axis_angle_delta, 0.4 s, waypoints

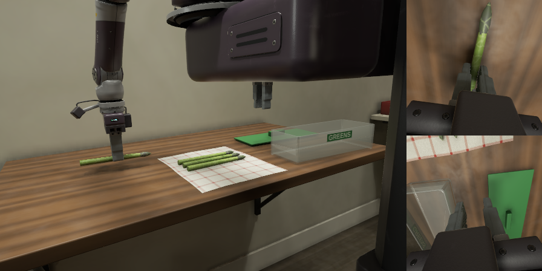R 432 -194 150, 1 0 -100, 100 0 1, 30. L 513 255 40, 0 0 -100, -99 10 -1, 14. Base. Camera -251 383 250, 86 -45 -22, -47 -88 -4

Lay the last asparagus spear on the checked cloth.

right position: 0.0 -0.1 0.0
left position: -2.4 -15.7 1.7; rotation: 0.01 0.04 1.00 4.1; gripper: 1.0
base: 0.0 0.0 0.0
